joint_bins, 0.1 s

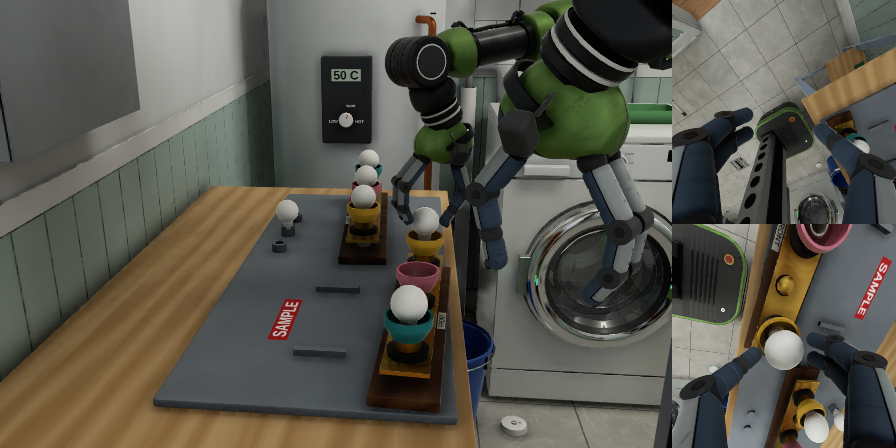R joints -33 -2 86 5 -110 12, 363 -33 137, 20 8 -98, 90 37 21, 49, tips 0 -33 145, 12 33 147, -12 33 146. L joints 66 -7 111 42 -108 91, 277 485 271, 0 0 -100, 81 -59 0, 67, tips 0 43 145, 12 -42 147, -12 -41 147. Torso joints 841. Base. Camera 373 971 470, 12 -94 -33, -99 -13 -1

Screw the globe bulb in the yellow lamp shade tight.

126 127 129 110 132 88 100 128 128 128 128 128 128 128 128 128 128 128 128 128 128 128 137 128 128 128 128 128 128 128 128 128 128 128 128 128
